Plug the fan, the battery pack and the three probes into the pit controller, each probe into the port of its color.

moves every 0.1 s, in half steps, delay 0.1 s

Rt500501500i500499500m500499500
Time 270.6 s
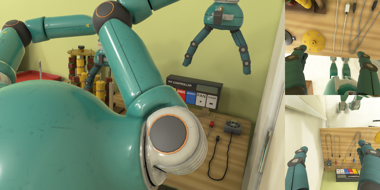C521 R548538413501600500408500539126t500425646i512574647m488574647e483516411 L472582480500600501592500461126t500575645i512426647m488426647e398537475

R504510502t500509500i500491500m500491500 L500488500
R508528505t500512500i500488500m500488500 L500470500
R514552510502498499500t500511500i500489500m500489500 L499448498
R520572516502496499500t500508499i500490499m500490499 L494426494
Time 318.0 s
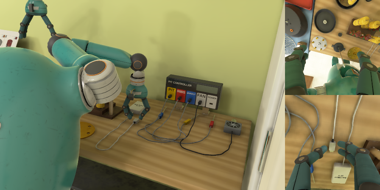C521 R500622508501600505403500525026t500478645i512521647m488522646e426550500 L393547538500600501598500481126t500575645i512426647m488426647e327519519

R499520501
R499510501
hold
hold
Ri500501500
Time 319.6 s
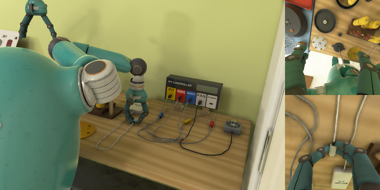C521 R500625508501600505403500525014t500484646i512516646m488515647e426553501 L393547538500600501598500481126t500575645i512426647m488426647e327519519

Rt500524488i500483493m500484492
Rt500525487i500482492m500481491
Rt500519491i500486495m500484494
Rt500516493i500488496m500486495
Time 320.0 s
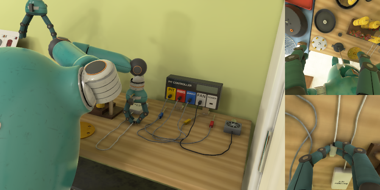C521 R500625508501600505403500525010t500487644i512513645m488515646e426553501 L393547538500600501598500481126t500575645i512426647m488426647e327519519

R500498500
R500486500i500488495
R500470500
R501444501
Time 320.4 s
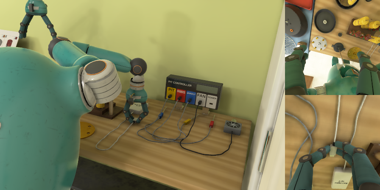C521 R500624508501600505403500525010t500487645i512514646m488515647e426552501 L393547538500600501598500481126t500575645i512426647m488426647e327519519

R506422500
R521410499e521436499
R544410496500498503500
R574436491
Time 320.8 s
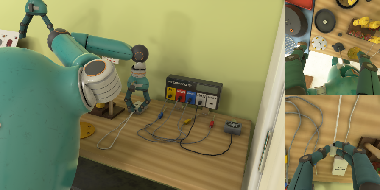C521 R502609508502600506403500525010t500487645i512513646m488515647e428543500 L393547538500600501598500481126t500575645i512426647m488426647e327519519

R598466487501498501500
R609486487501498501500t500517492e618468538
R613494485501498501500e622474531
R615496487501498501500e625480522
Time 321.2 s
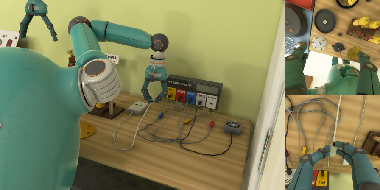C521 R520600506499600506403498523010t500487645i512513646m488515647e448533507 L393547538500600501598500481126t500575645i512426647m488426647e327519519

R612498487501498501500
R612498487503498500500
R612498487503498500500t500519490i500486494m500484493
R612498490t500522489i500484493m500482492
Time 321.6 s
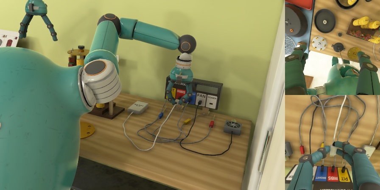C521 R544599503497600507402496522010t500487645i512513646m488515647e474530510 L393547538500600501598500481126t500575645i512426647m488426647e327519518

R610502494501500501500t500524487i500482492m500480491
R602516514
R589530532
R561534541
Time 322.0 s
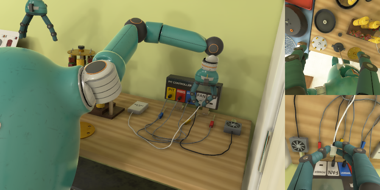C521 R568600503495600508402494521009t500488644i512513646m488515646e498534508 L393547538500600501598500481126t500575645i512426647m488426647e327519519

R535530538
R511518525
hold
R500500503
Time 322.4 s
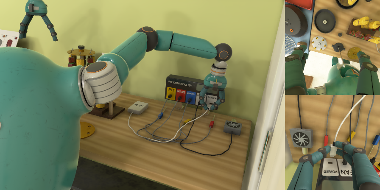C521 R577606510496600508402494521009t500488644i512513646m488515646e506540506 L393547538500600501598500481126t500575645i512426647m488426647e327519519

R500500500501500499500
R500500500
hold
hold
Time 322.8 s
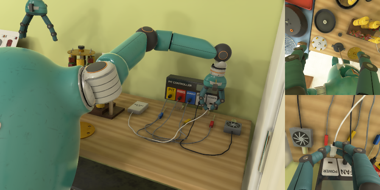C521 R577606510496600508402495521009t500488644i512513646m488515646e506540507 L393547538500600501598500481126t500575645i512426647m488426647e327519519

R506500511499502501500
R511500523494504503500
R514502525
R511502523499502501500
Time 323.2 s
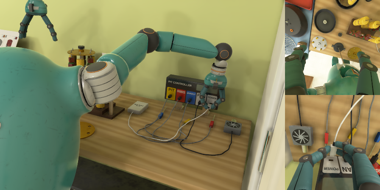C521 R578606513495600506403494523009t500488644i512513646m488515646e507541506 L393547538500600501598500481126t500575645i512426647m488426647e327519519

R507500518
R507498516
R507500513
R507500516
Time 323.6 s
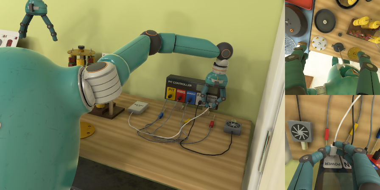C521 R580606517495600506403494524009t500488644i512513646m488515646e510543505 L393547538500600501598500481126t500575645i512426647m488426647e327519519

R507500518
R509500520
R510500521
R510500521
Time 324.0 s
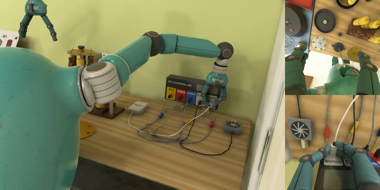C521 R581606518494600505403493524009t500488644i512514646m488516647e511544505 L392547538500600501598500481126t500575645i512426647m488426647e327519519

hold
R507500521
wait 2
R503500514
R500500506
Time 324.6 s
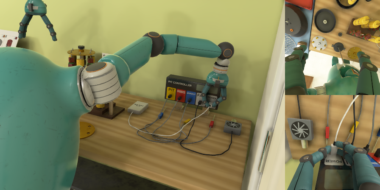C521 R581606518494600504403493524009t500489644i512515646m488516647e512544504 L392547537500600501598500481126t500575645i512426647m488426647e327519519

R499500501
R496500499
hold
R497500500
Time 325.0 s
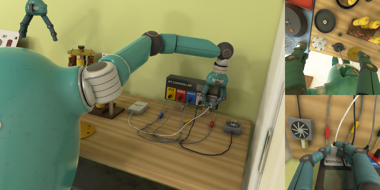C521 R581606518495600506403494524009t500489644i512514646m488516647e511543505 L393547538500600501598500481126t500575645i512426647m488426647e327519519

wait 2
Rt500519490i500484493m500482492
R499500501t500503497i500498498m500496497
Rt500484501i500513501m500511500
R499498499t500478501i500519501m500517500
R499486496t500476501i500521501m500519500e496482496
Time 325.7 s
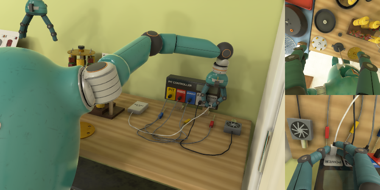C521 R581606518495600506403494524019t500482644i512518646m488519646e511543505 L393547538500600501598500481126t500575645i512426647m488426647e327519519

R496472490t500487501i500512500m500511500e493476496
R489456475t500496500i500505500e483468497
R481444462
R473440442t500501500i500499500
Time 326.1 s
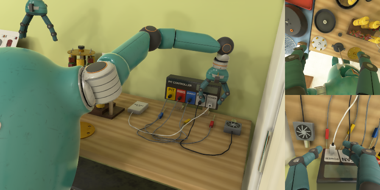C521 R579599514495600506403494524052t500465645i512534646m488533646e509539505 L393547538500600501598500481126t500575645i512426647m488426647e327519519

R466446427
R462450420
R463454424
R470462436
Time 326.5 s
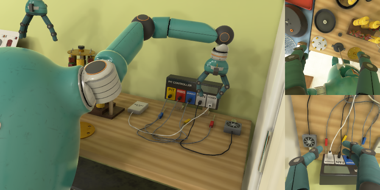C521 R572587499495600507403494524051t500466645i512533646m488533646e502529504 L393547538500600501598500481126t500575645i512426647m488426647e327519519

R479474456
R490486476
hold
hold
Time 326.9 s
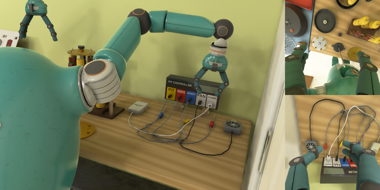C521 R568582491495600507403494524051t500466645i512533646m488533646e499524503 L393547538500600501598500481126t500575645i512426647m488426647e327519519

hold
hold
hold
hold
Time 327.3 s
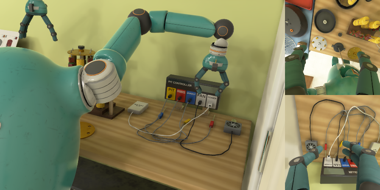C521 R568582491495600506403494524051t500466645i512533646m488533646e499524503 L393547538500600501598500481126t500575645i512426647m488426647e327519519

hold
hold
hold
hold
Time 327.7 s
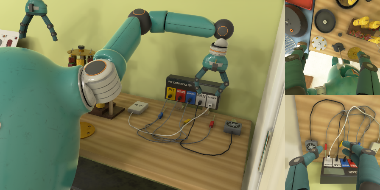C521 R568582491495600506403494524051t500466645i512533646m488533646e499524503 L393547538500600501598500481126t500575645i512426647m488426647e327519519

done
